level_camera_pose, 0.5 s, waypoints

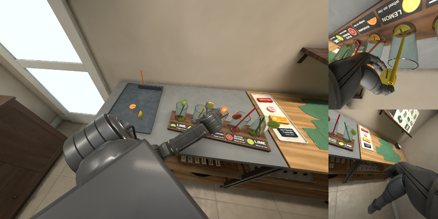R 507 276 -160, 0 100 0, 76 0 64, 81, tips 13 -10 103, 18 89 104, 3 90 105, -11 90 102, -24 88 86. L 256 451 424, 10 1 100, -62 -78 7, 43, tips 13 -9 105, 20 -65 105, 6 -65 105, -8 -35 52, -18 -34 47. Base. Head 50 48. Camera 1486, 0 74 67, 100 0 0
R627569210500600500576500564081t500500500i500500500m500500500r500500500l500500500 L564613356510501600438422507043t500500500i500500500m500500500r500500500l500500500 B500500500 E500500

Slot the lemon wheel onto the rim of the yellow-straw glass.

L564615356510501599438422507029t500496500i500501500m500502500
